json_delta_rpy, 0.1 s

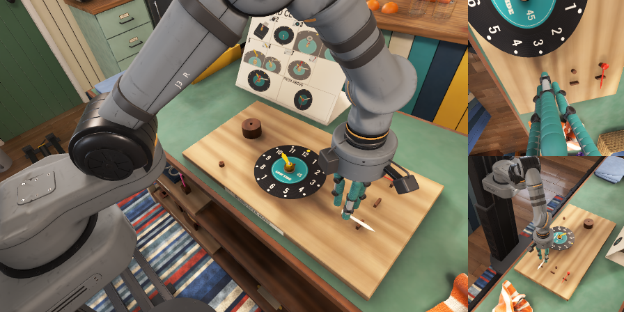R 515 -266 924, 0 0 -100, 86 51 0, 26. Base. Camera 152 -400 1452, 41 58 -70, 72 -68 -14

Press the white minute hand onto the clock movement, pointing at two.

{}
